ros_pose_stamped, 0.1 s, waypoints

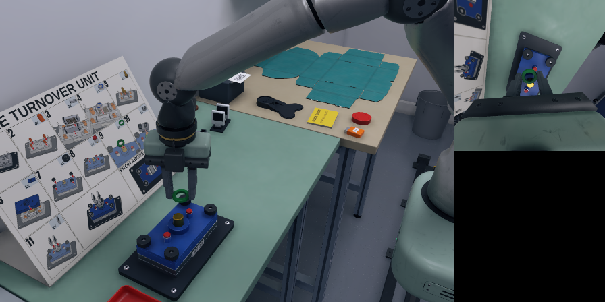R 524 302 973, 0 0 -100, -91 -41 0, 32. Base. Camera 157 808 1467, 39 -74 -54, -88 -48 1
pose: {position: {x: 0.5242, y: 0.3020, z: 0.9725}, orientation: {x: 0.839, y: -0.544, z: 0.001, w: 0.001}}
gripper: {position: 0.0320}
base: {forward: 0.0000, left: 0.0000, turn_left: 0.000}

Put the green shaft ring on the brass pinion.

pose: {position: {x: 0.5102, y: 0.3341, z: 0.9649}, orientation: {x: 0.841, y: -0.541, z: 0.000, w: 0.001}}
gripper: {position: 0.0220}
base: {forward: 0.0000, left: -0.0006, turn_left: 0.000}
